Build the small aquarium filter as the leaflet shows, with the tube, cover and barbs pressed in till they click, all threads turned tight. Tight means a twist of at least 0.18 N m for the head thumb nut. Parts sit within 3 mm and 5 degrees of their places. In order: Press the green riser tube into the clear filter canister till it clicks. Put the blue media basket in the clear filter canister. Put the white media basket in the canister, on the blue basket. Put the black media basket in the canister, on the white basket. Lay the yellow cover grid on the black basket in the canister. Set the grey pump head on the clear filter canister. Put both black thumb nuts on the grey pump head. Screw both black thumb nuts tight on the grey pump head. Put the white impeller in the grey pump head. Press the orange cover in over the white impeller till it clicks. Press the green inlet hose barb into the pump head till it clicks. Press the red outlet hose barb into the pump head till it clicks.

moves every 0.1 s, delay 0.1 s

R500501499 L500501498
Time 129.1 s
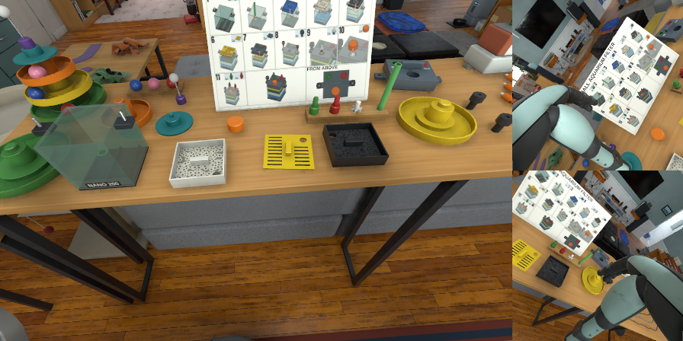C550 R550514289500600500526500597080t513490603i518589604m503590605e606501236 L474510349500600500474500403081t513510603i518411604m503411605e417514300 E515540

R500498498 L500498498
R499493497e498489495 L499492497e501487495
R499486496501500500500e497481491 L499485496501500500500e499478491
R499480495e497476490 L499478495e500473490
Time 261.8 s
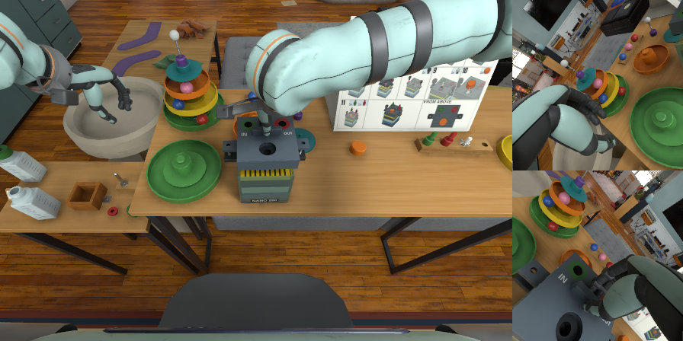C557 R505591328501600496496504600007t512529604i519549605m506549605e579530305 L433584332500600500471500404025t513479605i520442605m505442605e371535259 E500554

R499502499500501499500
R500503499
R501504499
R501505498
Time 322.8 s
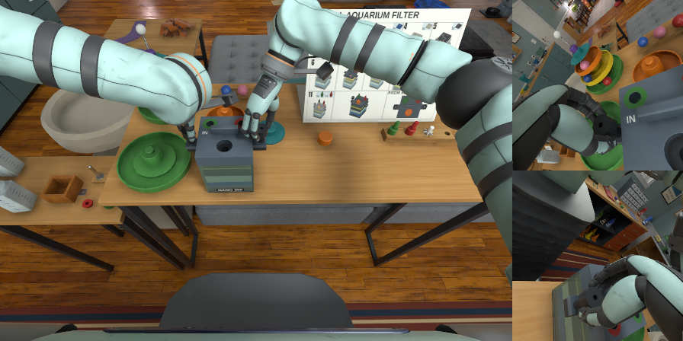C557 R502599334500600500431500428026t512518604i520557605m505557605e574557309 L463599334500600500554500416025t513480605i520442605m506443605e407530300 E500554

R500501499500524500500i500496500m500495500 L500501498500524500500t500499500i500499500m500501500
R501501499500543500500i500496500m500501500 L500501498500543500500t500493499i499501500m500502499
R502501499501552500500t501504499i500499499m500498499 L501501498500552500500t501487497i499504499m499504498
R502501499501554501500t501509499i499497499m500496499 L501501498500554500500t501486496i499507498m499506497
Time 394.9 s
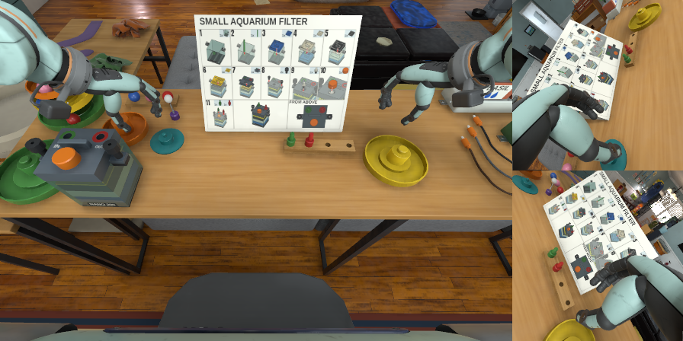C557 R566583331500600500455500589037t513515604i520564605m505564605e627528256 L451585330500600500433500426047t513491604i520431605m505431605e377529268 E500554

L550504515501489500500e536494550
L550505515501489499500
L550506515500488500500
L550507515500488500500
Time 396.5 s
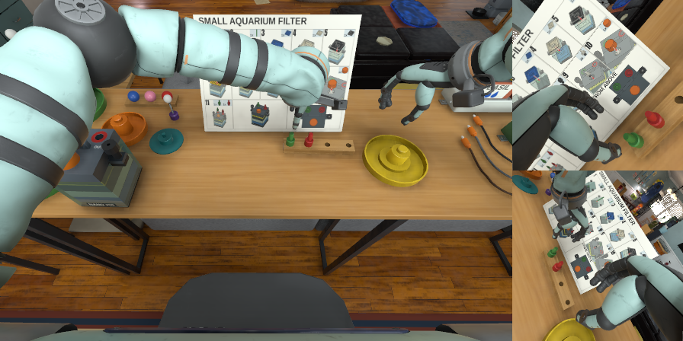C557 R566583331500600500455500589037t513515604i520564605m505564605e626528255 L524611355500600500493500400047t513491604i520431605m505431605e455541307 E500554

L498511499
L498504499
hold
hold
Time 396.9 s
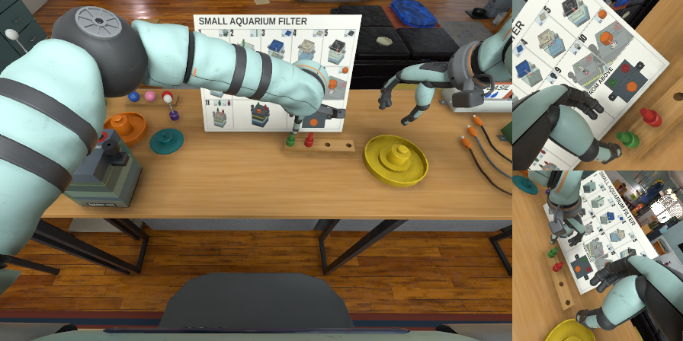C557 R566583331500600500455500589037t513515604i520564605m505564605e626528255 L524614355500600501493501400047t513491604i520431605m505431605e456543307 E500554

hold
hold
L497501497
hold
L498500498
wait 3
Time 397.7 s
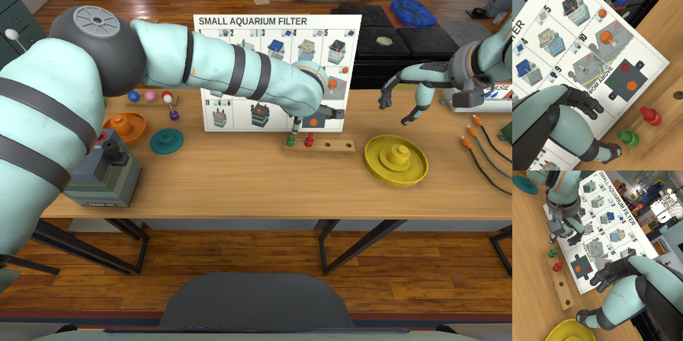C557 R566583331500600500455500589037t513515604i520564605m505564605e626528255 L524614355500600501493501400047t513491604i520431605m505431605e455543308 E500554

L498508499500499499500t500499500i500501500m500501500
L498516499t501489499i500505500m500505499
L498522499t500498500i500502500m500502500
L498526499500500500500t500493500i500504500m500504500
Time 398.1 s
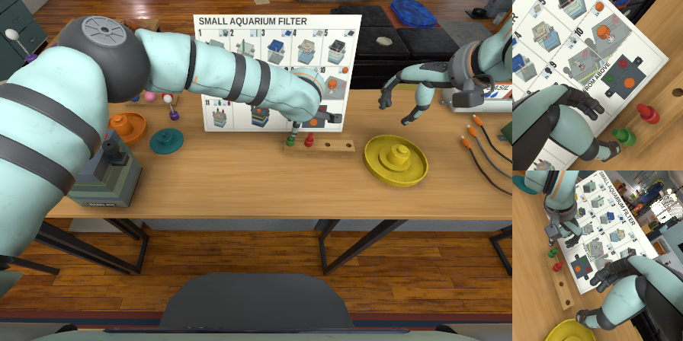C557 R566583331500600500455500589037t513515604i520564605m505564605e626528255 L524620355501600500494500400039t513485604i520434605m505434605e456547308 E500554

L499526498t501480496i499511498m500510498
L499523498t500501500i500501500m500501500
L499517498500500500500
L498511498
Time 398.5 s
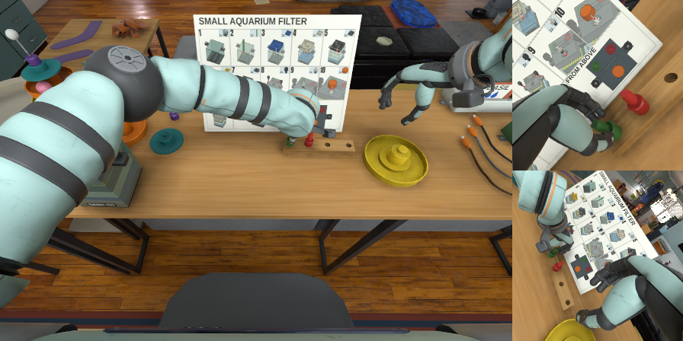C557 R566583331500600500455500589037t513515604i520564605m505564605e626528255 L524630355500600500494500400032t513481604i520437605m505437605e458554307 E500554

L498506498
L499503498
hold
hold
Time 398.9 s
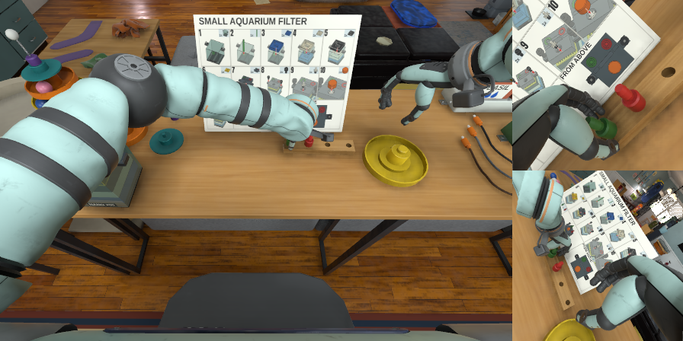C557 R566583331500600500455500589037t513515604i520564605m505564605e626528255 L524632355500600500494500400038t513486604i520435605m505435605e458556307 E500554

Lt500498500i500503500m500502500
Lt500495500i500505500m500505500
Li500505500
Lt500496500i500505500m500505500
Lt500496500i500505500m500504500
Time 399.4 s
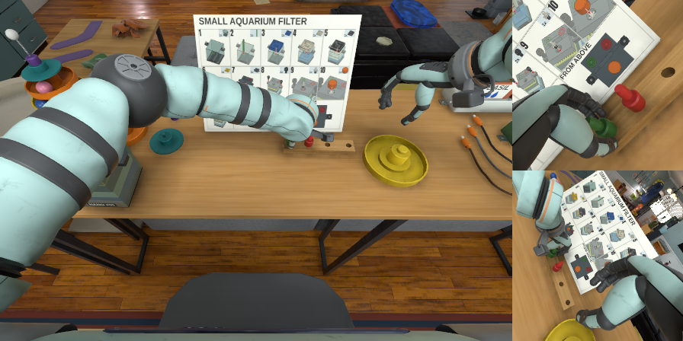C557 R566583331500600500455500589037t513515604i520564605m505564605e626528255 L524632355500600500494500400028t513482604i520441605m505441605e458556307 E500554

Li500505500m500504500
Lt500496500i500505500m500504500
Lt500496500i500505500m500504500
Lt500501500i500502500m500505500
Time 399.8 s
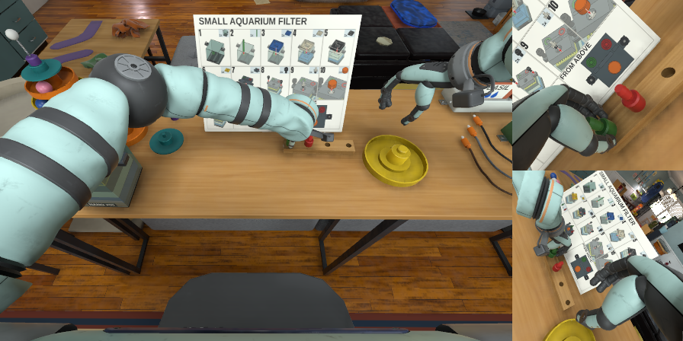C557 R566583331500600500455500589037t513515604i520564605m505564605e626528255 L524632355500600500494500400020t513479605i520446606m505445605e458555307 E500554

Li500500499m500505500
Lt500494499i499504499m500501499
Lt501485496i499507498m500503498
hold
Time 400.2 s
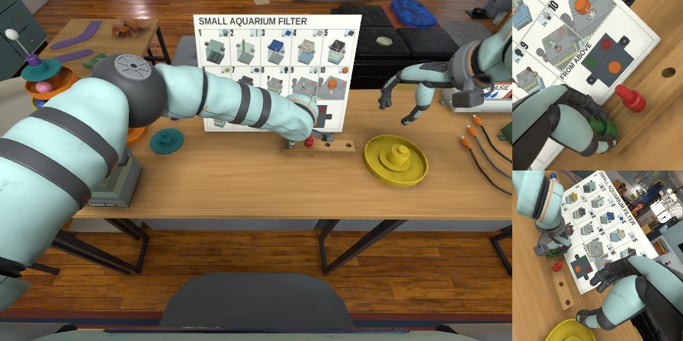C557 R566583331500600500455500589037t513515604i520564605m505564605e626528255 L524632355500600500494500400018t513478604i520448605m505447605e458555307 E500554

L498499498t501485496i499508498m500505498
L498497498t501485496m500506497
L499489498i498509497m500507497
L498479498t502484496i498510497
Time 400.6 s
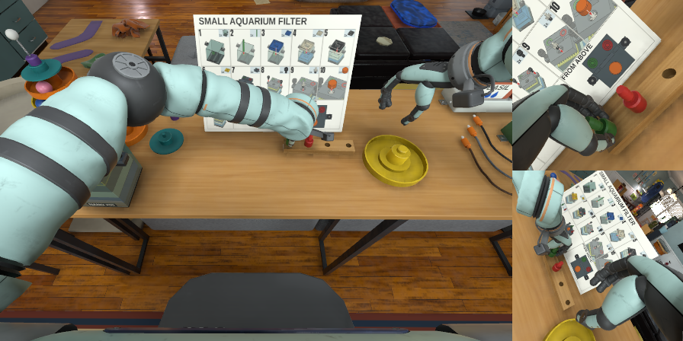C557 R566583331500600500455500589037t513515604i520564605m505564605e626528255 L524629355500600500494500400017t512477604i520448606m505447605e457554307 E500554

L495470498500501500500t502484495e493478501
L490465497500503500500t502483495
L479462495500505500500t502482494i498510496m499508497
L469462492500506500500t503480494i498511496
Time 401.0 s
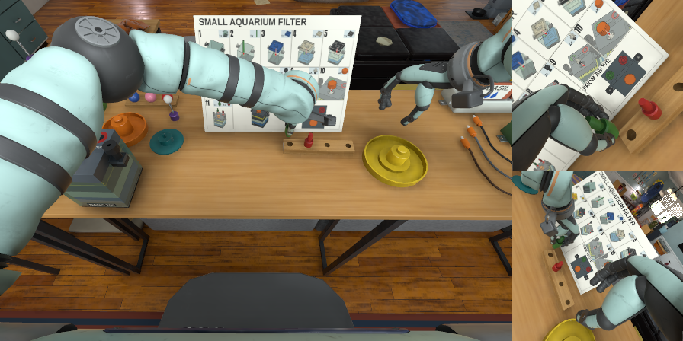C557 R566584331500600500455500589037t513515604i520564605m505564605e626528255 L519615354501600501489501401017t512477604i520448606m505447605e449542308 E500554

L460466491500507500500t503479493i498512496m500509496
L455472490499507500500
L453477490499506500500
L451480490499506501500
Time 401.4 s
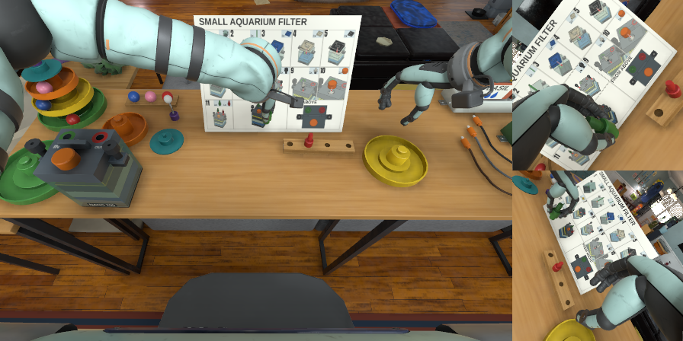C557 R566583331500600500455500589037t513515604i520564605m505564605e627528255 L501601351501600501480501402016t513477604i520448606m506447605e428532306 E500554

L450484489499507501500
L448486489500507501500e451490479
L448488489500506500500
L448489489499506500500
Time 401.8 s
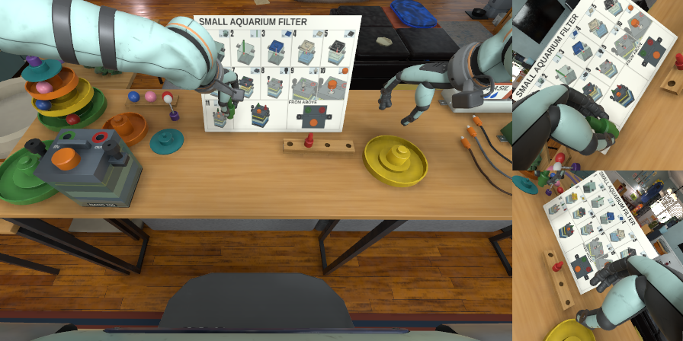C557 R566583331500600500455500589037t513515604i520564605m505564605e627529255 L479594347501600501470501405016t513477604i520448606m506447605e405527296 E500554

L447491489499506501500
L447492489499506501500
L447494489499506500500
L447495489500506500500
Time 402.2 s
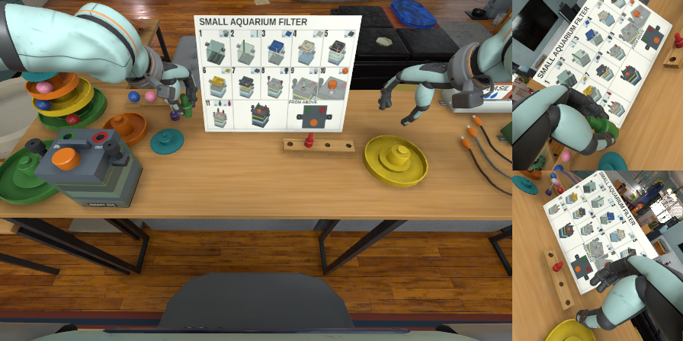C557 R566583331500600500455500589037t513515604i520564605m505564605e627529255 L457590342501600500461500408016t513477604i520448606m506447605e386527280 E500554

L447495489500506500500
L447496489499507500500
L447497489499507501500
L448498489500507501500
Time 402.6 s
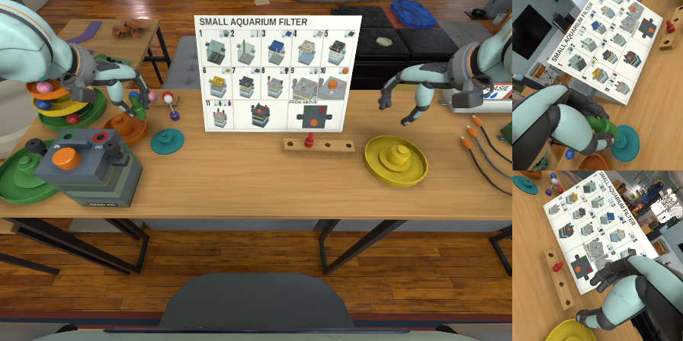C557 R566583331500600500455500589037t513515604i520564605m505564605e627529256 L433587338501600500452500413016t513477604i520448606m506447605e374528262 E500554

L448498489500507501500
L448499489500507501500
L450501489500507500500
L452502490500508500500t504479493
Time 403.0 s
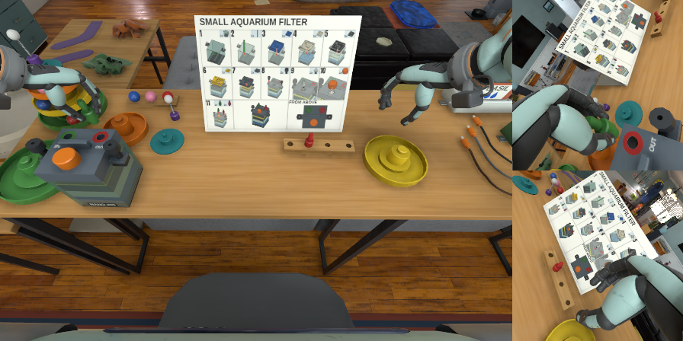C557 R566583331500600500455500589037t513515604i520564605m505564605e627529256 L410587334501600500443501418016t513477604i521448606m506447605e369530247 E500554

L460505491500509501500
L469508493500508501500
L483512496
L495515498
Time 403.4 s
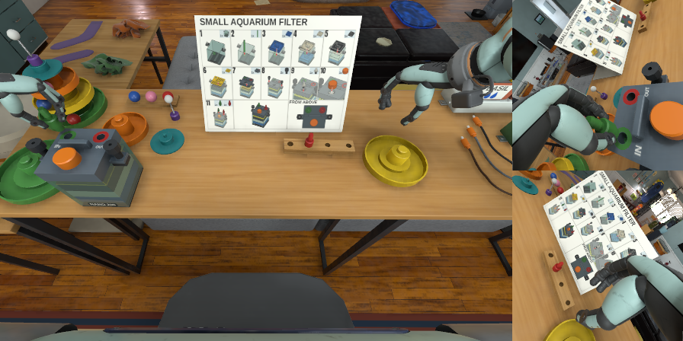C557 R566583331500600500455500589037t513515604i520564605m505564605e627529256 L397590332501600500435501424016t514477604i521448606m506447605e369531243 E500554

L500510498
hold
hold
hold
hold
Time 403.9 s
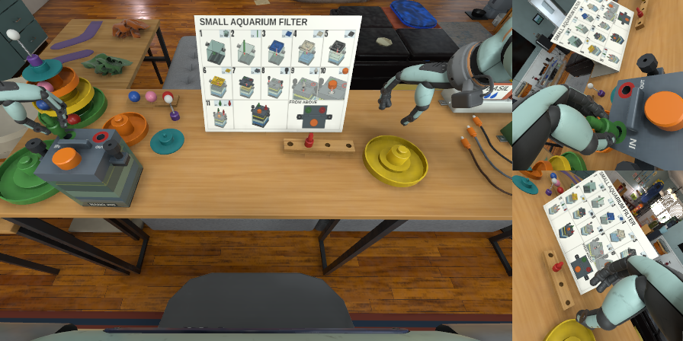C557 R566583331500600500455500589037t513515604i520564605m505564605e627529256 L397592331500600500435500424016t514477604i521448606m506447605e369531244 E500554

hold
L502501499i497513495m499508497
hold
hold
L500501499
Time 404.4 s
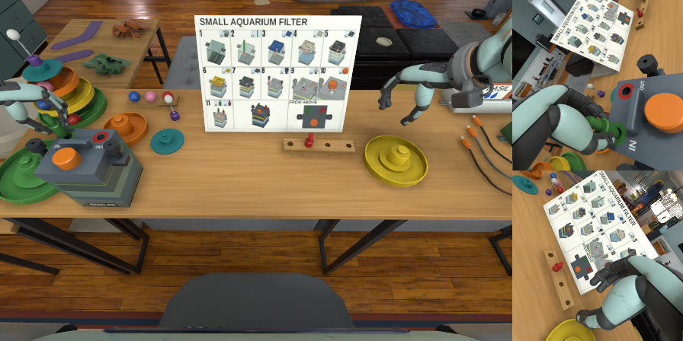C557 R566583331500600500455500589037t513515604i520564605m505564605e627529256 L397592331500600500435500424016t514477604i520448606m505448605e369531244 E500554

hold
L500501499500501499500
L500500499500501497500
L500501500500501495500
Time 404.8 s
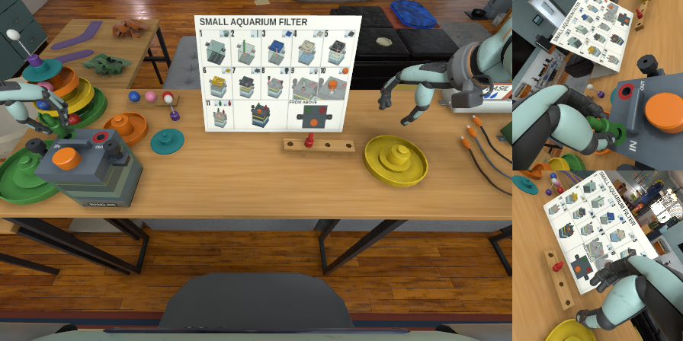C557 R566583331500600500455500589037t513515604i520564605m505564605e627529256 L397592332502600500434502425016t514477604i520448606m505448605e369531244 E500554

L500503500
L499505499
L500506498
L500506498
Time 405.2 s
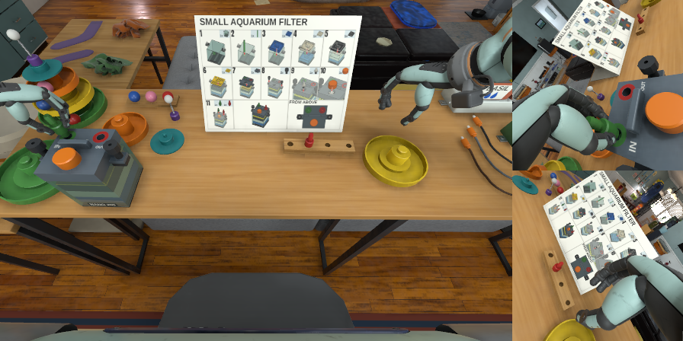C557 R566583331500600500455500589037t513515604i520564605m505564605e627529256 L397594332505600500434503425016t514477604i520448606m505448605e369532245 E500554

L500506499
L500506499
L500505499
L501505498
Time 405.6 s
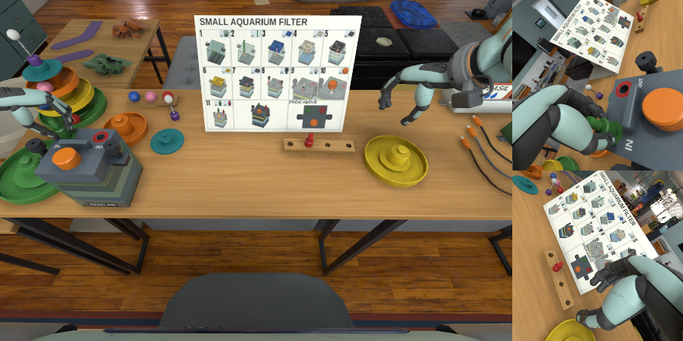C557 R566583331500600500455500589037t513515604i520564605m505564605e627529256 L397596332505600500434503425016t514477604i520448606m505448605e369532246 E500554

L501506498t502479493
L500506499
hold
hold
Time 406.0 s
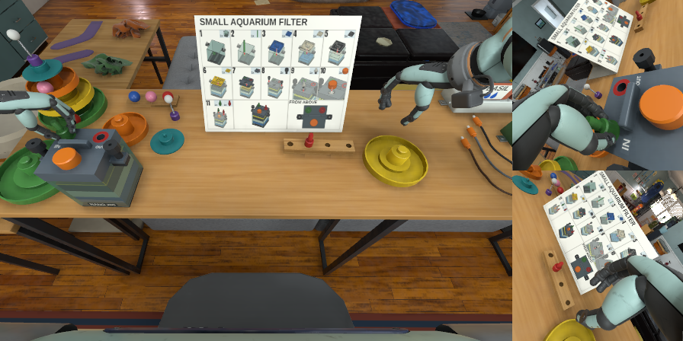C557 R566583331500600500455500589037t513515604i520564605m505564605e627529256 L397598332505600500434504425016t513477604i519448606m505448605e368533246 E500554

hold
L499505498t502475491i498515494m500509497
L499506498t503469486i497518492m500512495
L500508498t503468485i497519491m500513494
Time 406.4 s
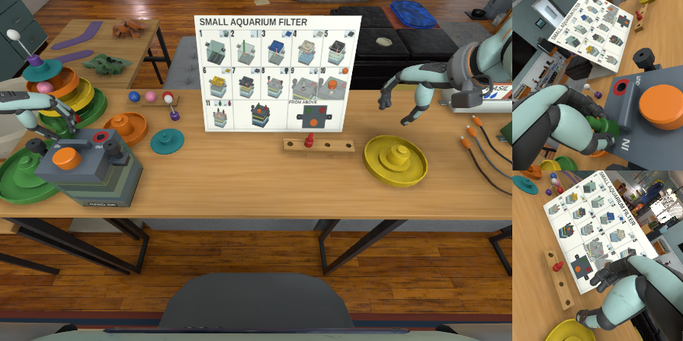C557 R566583332500600500455500589037t513515604i520564605m505564605e627529256 L397598332505600500434504425016t513476604i519448605m505448605e368533246 E500554

L499510499t504468485
L499511499
L499512499
L499514499i500517493m499514493
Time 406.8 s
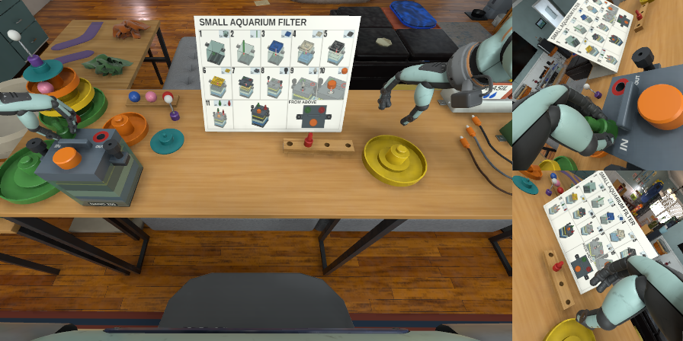C557 R566583332500600500455500589037t513515604i520564605m505564605e626529257 L397598333505600501434504425016t512477604i517449605m505448604e368533247 E500554

L498515499
hold
hold
L499513499
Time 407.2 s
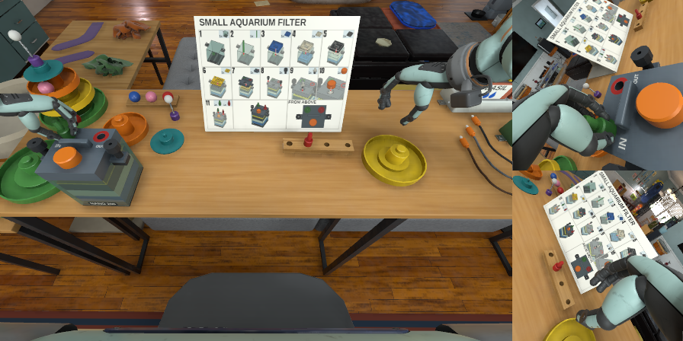C557 R566584332500600500455500589037t513515604i520564605m505564605e626529258 L397599333505600501434504425014t513475603i522451604m503447604e368533248 E500554

hold
L499512500t503476491i496511496m501511496
L499508500t501491498i498504499m501504499
L499503499t500501500i500499500m500499500
L499502499t500501500
L499501499t500501500i500499500m499498500
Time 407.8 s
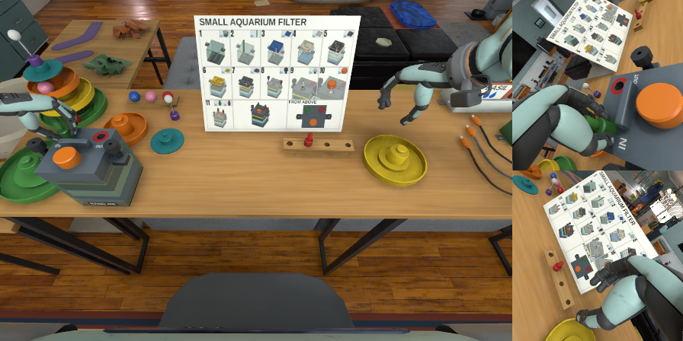C557 R566583332500600500455500589037t513515604i520564605m505564605e627529257 L397599332505600500434503425017t513477604i522449605m503447604e368533247 E500554

L500490498t499501500i500498500m500497500
L501478498t499504500i500493500m500494501
L507470500500499500500t499505500i499491500m501494501
L517469501500498500500i498493500m502496500
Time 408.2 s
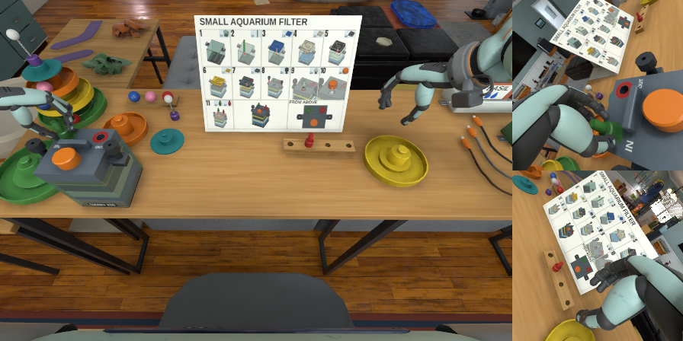C557 R566583331500600500455500589037t513515604i520564605m505564605e627529256 L398592332505600500434503425025t513481604i522444605m503442605e369531244 E500554

L532479503500498500500t500502500m502498500e505492514
L545491506500498500500e506495523
L551496507500498501500e507497529
L552499507500497501500
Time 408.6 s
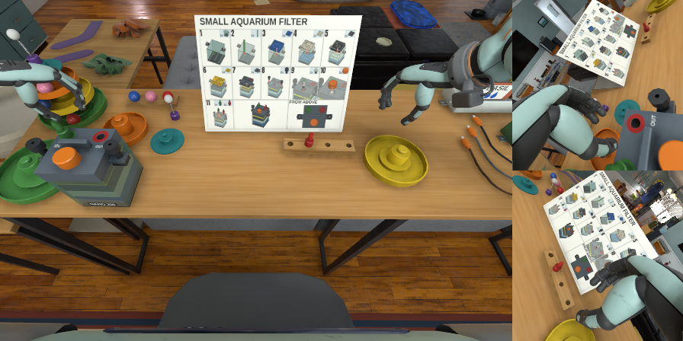C557 R566583331500600500455500589037t513515604i520564605m505564605e627528256 L413584335504600500436503423032t512483604i521439605m505439605e370529250 E500554

L552500507
L552502506500498500500
L552502506
L551502506500498499500e523492540
